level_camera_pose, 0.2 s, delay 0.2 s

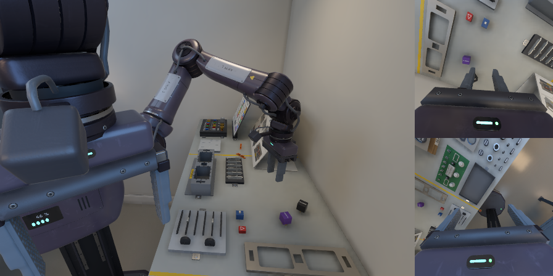R -107 181 151, 0 100 0, -83 0 -55, 110. L 205 385 544, 0 100 0, -26 0 97, 40. Base. Camera 536, -1 43 90, 100 2 0
R473545288500600500417500445110 L551596386500600500474500597040 B500500500

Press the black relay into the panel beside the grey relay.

L556599386500600500464500593040
